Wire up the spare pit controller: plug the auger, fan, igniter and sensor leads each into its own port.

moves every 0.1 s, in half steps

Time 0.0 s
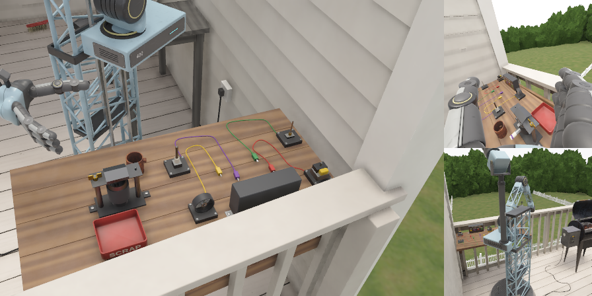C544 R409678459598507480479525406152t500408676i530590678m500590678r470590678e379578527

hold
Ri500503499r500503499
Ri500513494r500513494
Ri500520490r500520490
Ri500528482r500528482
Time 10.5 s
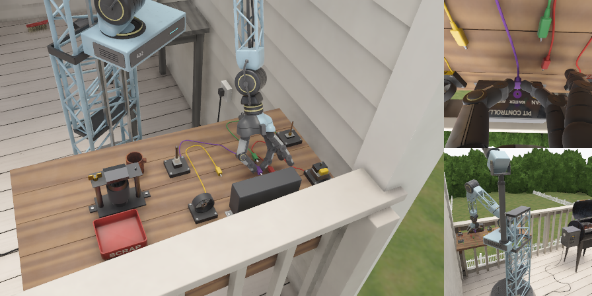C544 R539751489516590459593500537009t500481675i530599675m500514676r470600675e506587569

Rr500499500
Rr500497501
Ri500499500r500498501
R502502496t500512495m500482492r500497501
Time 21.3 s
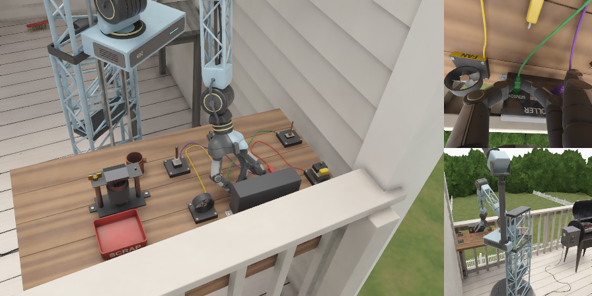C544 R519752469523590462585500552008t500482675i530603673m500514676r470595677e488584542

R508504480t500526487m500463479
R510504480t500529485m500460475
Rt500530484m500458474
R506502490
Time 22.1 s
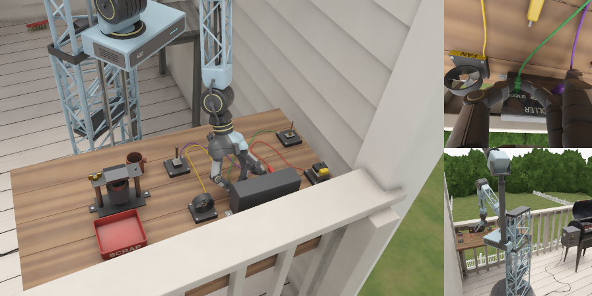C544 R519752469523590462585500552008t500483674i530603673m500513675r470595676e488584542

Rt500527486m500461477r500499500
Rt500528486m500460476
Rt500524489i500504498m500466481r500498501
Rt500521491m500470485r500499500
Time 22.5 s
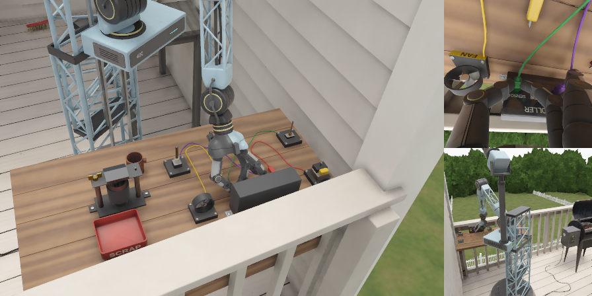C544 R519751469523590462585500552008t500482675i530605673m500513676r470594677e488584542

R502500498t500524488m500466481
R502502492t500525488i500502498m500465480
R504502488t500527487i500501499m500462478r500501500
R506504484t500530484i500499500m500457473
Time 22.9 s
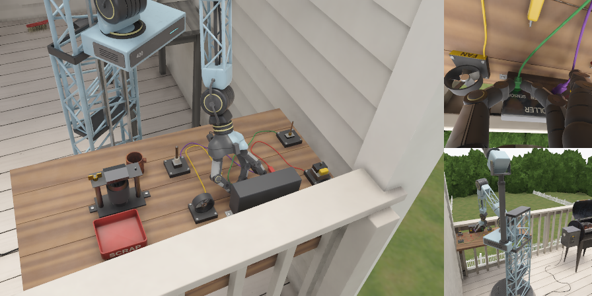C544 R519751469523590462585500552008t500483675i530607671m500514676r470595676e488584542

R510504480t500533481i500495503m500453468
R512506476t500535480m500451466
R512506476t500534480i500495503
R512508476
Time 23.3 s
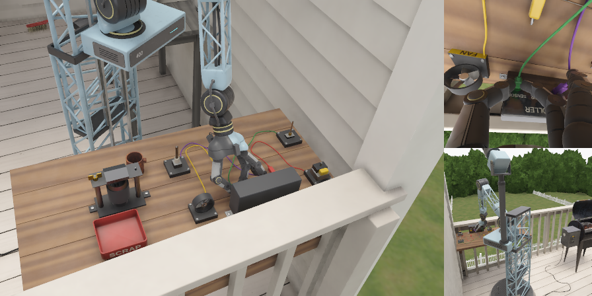C544 R519752468523590463585500553007t500483674i530603673m500514675r470595676e487585540

hold
hold
R512506476
R512506474
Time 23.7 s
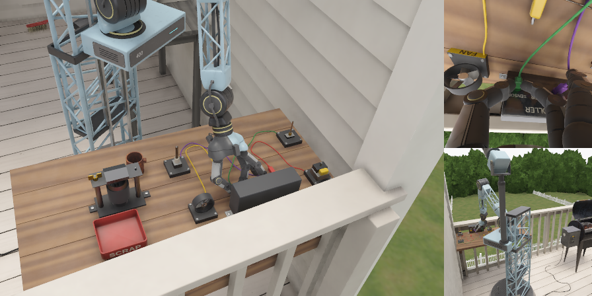C544 R519752468524590463584500554007t500484674i530602673m500514675r470595676e486585539

R515506472
R515508472
hold
hold
R512504480
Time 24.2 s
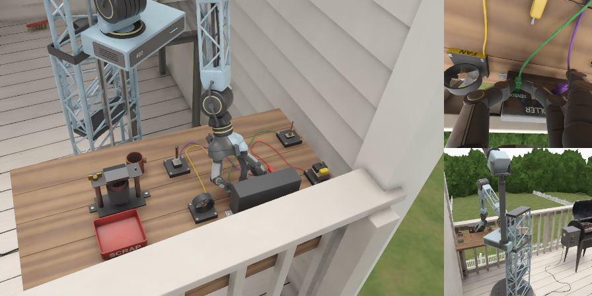C544 R519752468524590463584500554007t500484673i530602673m500514675r470596676e486585539

R508502486
R506502494
R502500500
R500498504
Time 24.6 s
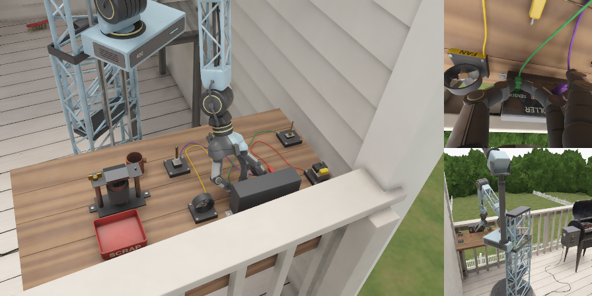C544 R519752468524589462585500553007t500483674i530602673m500514676r470595676e487585541

R500498506
R500498504500504500500
hold
R498498504
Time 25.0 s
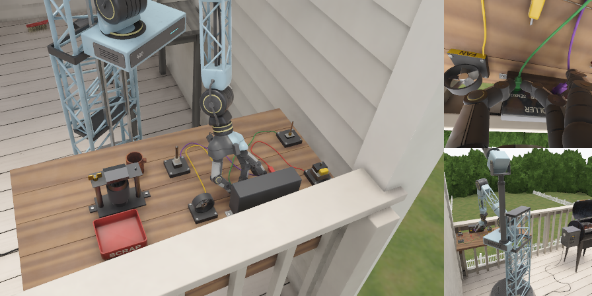C544 R520752469524589462585500553007t500483674i530602674m500514676r470595676e488585542

hold
hold
R502498498
R504498492
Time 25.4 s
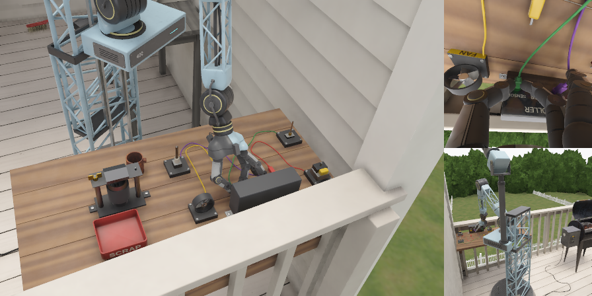C544 R520752468524589462585500553007t500483674i530602674m500514676r470595676e488585542

R506498488
R506500486t500533481m500451466
R506500488t500524488i500505497m500462478r500506497
R506498492t500506497i500513492m500487494r500520488
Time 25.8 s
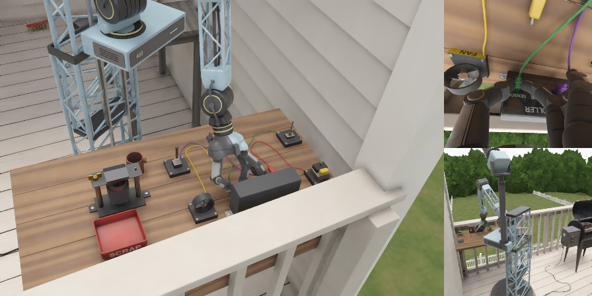C544 R520752468524590462585500553008t500483674i530604672m500514676r470597676e487585541

R504498496t500493502i500521484m500506502r500519489
R502498500t500491502i500519485m500510502r500525483
Rt500491502i500511491m500511502
R498498506m500507501
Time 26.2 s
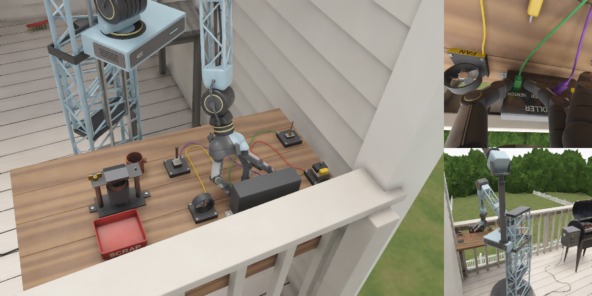C544 R520751468523589462585500552025t500475676i530621660m500523678r470623658e488584542

R496488508t500498501m500502501r500503497
R494476514500498502500m500499500
R496460526496488508500t500501500
R499452542492474516500
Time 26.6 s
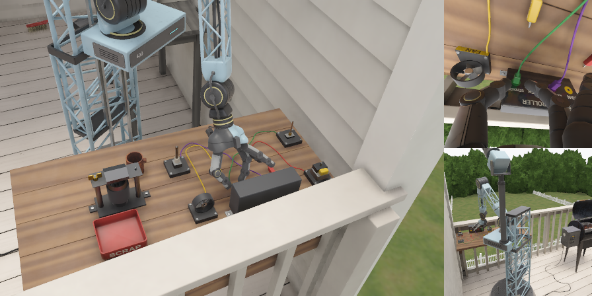C544 R519746472523589461582504556026t500474676i530624657m500524678r470624657e486581545

R513458558487454528500
R527470565485436540500
R537484571483420550500
R543490573481410556500
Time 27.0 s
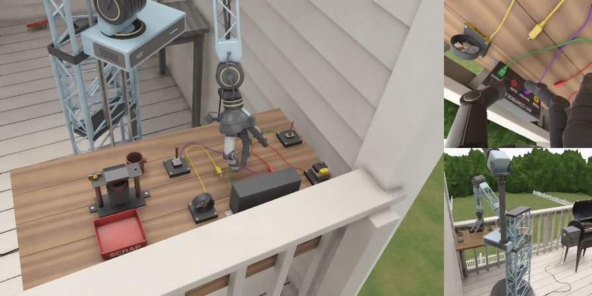C544 R524740485516591461543529585026t500474676i530625657m500523678r470625657e490575561

R545494577483402558500e529496567
R547496575485400558500e515496548
R549498577485394560500e505494530
R553500577485392560500e502496516
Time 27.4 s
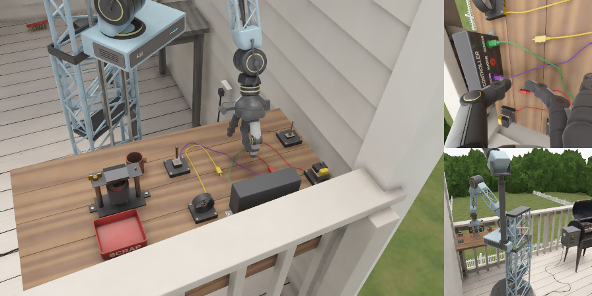C544 R533739500507591459465540585026t500474676i530625657m500523678r470625657e494575572

R557506563487400554500e506504496
R563516553491402552500e514516486
R567526539491408548500e526528478
R567538529491414544500e536540475
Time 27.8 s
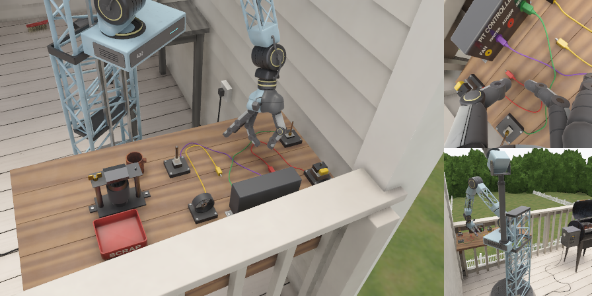C544 R545743510503590456410521538026t500474676i530625657m500523678r470625657e496577570

R554546511493428536500e540544475
R536552497496446526500
R518544488498468516500
R506532488498484506500
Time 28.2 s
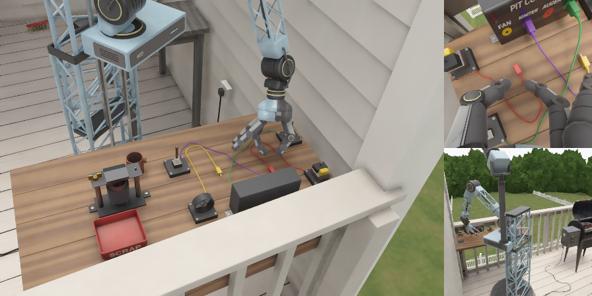C544 R552752509502589455400504505026t500474676i530625657m500523678r470625657e504586566

R500514492
R498504498500498500500
hold
R500500498
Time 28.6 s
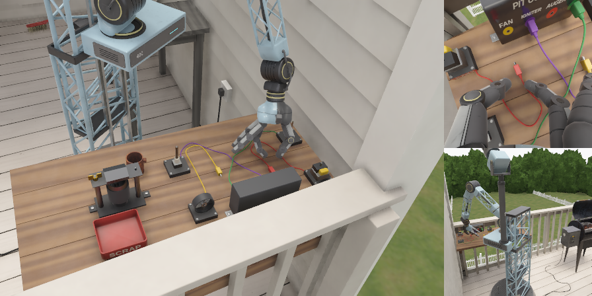C544 R552753508502589455400504503026t500474676i530625657m500523678r470625657e506588565

hold
R500504496
R498512486500494498500
R496524476500490498500
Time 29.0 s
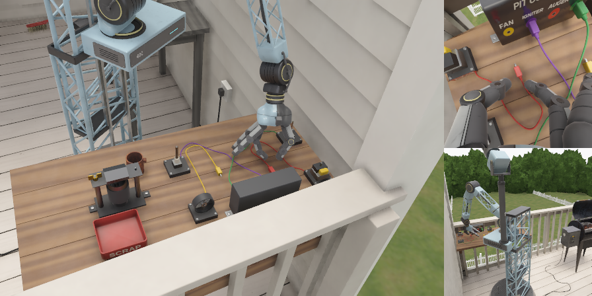C544 R552755506504589455400505501026t500474676i530625657m500523678r470625657e506588565

R497534470500488500500
R499538472500488500500
R500530478
R500520488
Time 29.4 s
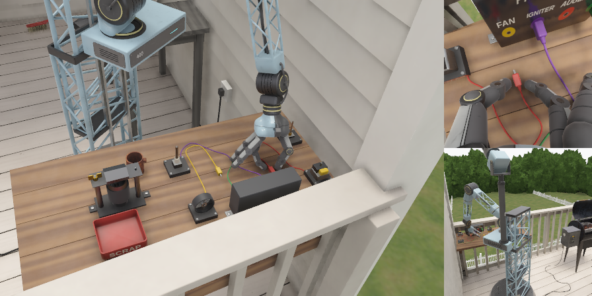C544 R552761502506589455400505495026t500474676i530625657m500523678r470626656e511594564

hold
hold
R502504496r500498502
hold
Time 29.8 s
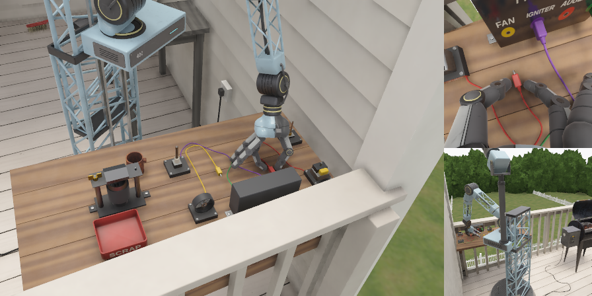C544 R552762501506589455400504495025t500474676i530625657m500522677r470626656e511594563

Rt500502500
R502504494t500503500m500498501r500499501
R502506492t500505498i500499501m500495499r500497502
Rt500513495i500496503m500483494r500493506
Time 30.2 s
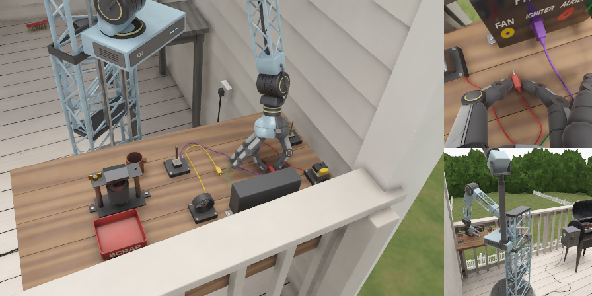C544 R552762501505589455400504495019t500477675i530624657m500520677r470626655e511594563

Rt500522491i500493506m500469486
Rt500526488i500492506m500464481
Rt500525489i500492506
R500490500i500492506
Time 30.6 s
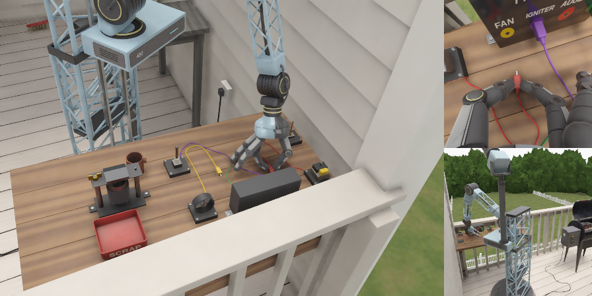C544 R552762501505589456400503496008t500482674i530615665m500514675r470626656e511595562

R498472506i500492505
R492440514498496498500i500492505r500493506
R484414520498494500500t500521491i500492505m500472486r500492506
R456416501498490504500t500515494i500492505m500479491r500492506
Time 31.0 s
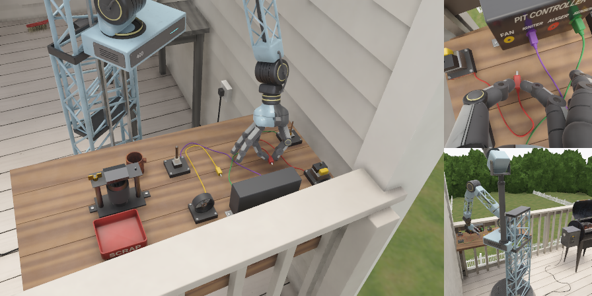C544 R549749504507589455400504493009t500482674i530606671m500514675r470617663e504586565

R425440471498486506500t500516493i500492505m500478490r500492506
R405472444496482508500t500519491i500492504m500474487r500492505
R403490434496482510500t500522490m500470484r500492505
R425514435496484510500t500524488m500466481r500492505
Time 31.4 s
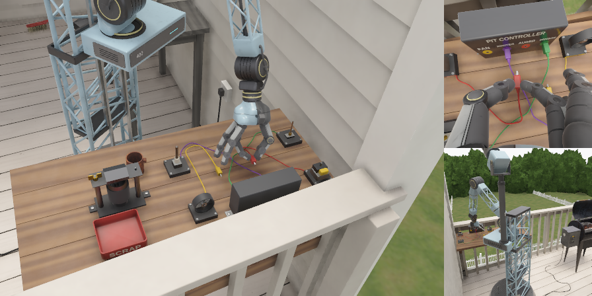C544 R532744493507588454402498481009t500482674i530597675m500514675r470607670e495578564

R451534435498486510500i500497501r500492505
R479544450498490506500t500525488r500492505
R497534468498494504500r500492504
R502518486
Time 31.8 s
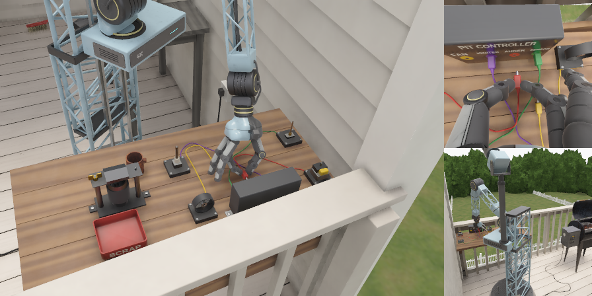C544 R527751484507588453404494474008t500483674i530595676m500514675r470598675e497583556

Rt500523489m500467483
Rt500518492i500497501m500474488r500496502
Rt500513495i500495502m500482493r500494502
Rt500510497i500497501m500486495r500495502
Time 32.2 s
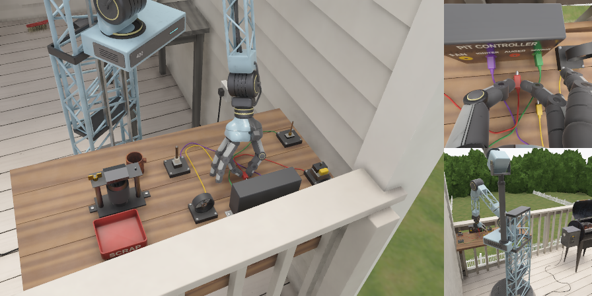C544 R528751484507588453404493474009t500482675i530592677m500515676r470592677e497584556

R502500498t500512496i500500501m500483493r500498500
R504500492t500513495i500502499r500502499
R506500484500498500500t500514494i500502499m500481492
R508500478500496500500
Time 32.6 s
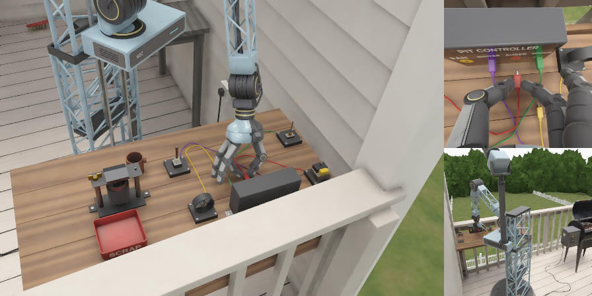C544 R529751482507588453404493473009t500482675i530593677m500515676r470593677e498585556

R508500474
R510500474500498500500
R512498476
R508498482
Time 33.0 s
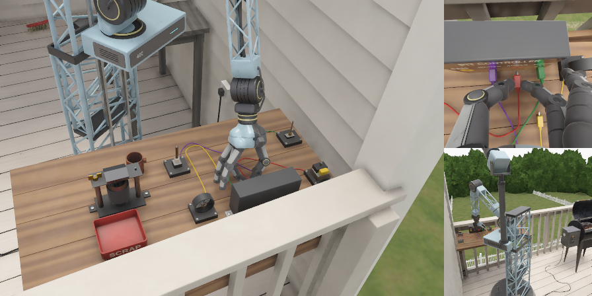C544 R531751477507588453404493472009t500482675i530593677m500515676r470593677e500587556

R504498486
R504500490
R504500492
R504500492t500515494i500501500m500479491r500501500e502504498
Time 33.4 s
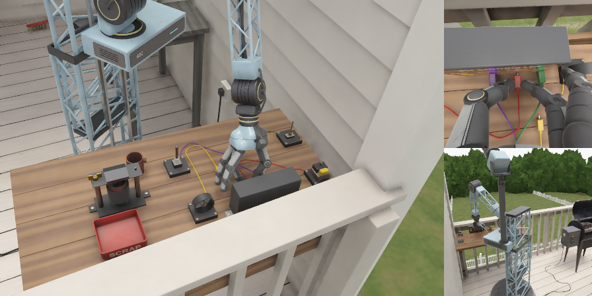C544 R532751476508588453404493472009t500482675i530593677m500515676r470593677e502588557

R504502488t500518492m500474488
R504504484t500522490m500469484
R506504480t500524488m500465481
R506504478t500527486m500461477e502510488
